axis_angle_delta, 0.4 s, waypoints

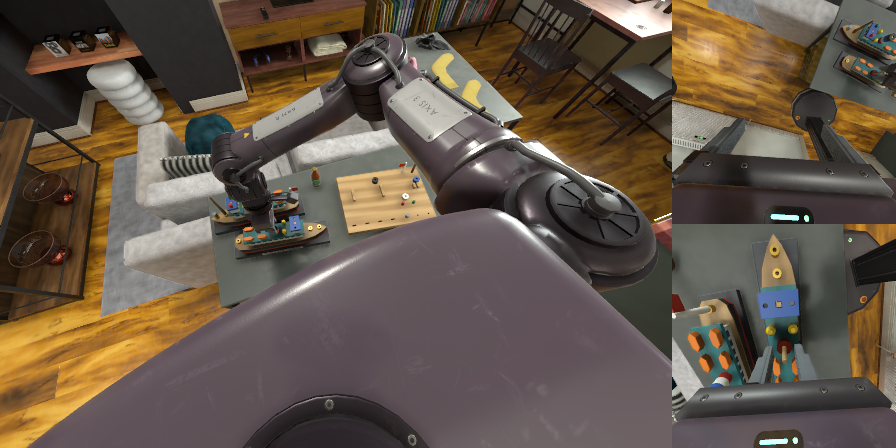R 449 -16 128, -1 0 -100, -93 36 1, 29. L 348 385 499, 0 0 -100, 0 -100 0, 110. Base. Head -31 65. Camera 108 -29 739, 36 -23 -90, -52 -85 0

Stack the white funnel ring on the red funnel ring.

right position: -1.1 -5.3 7.2; rotation: 0.15 -0.93 0.33 0.8; gripper: 3.5
left position: 0.0 0.0 0.0
base: 0.0 0.0 0.0
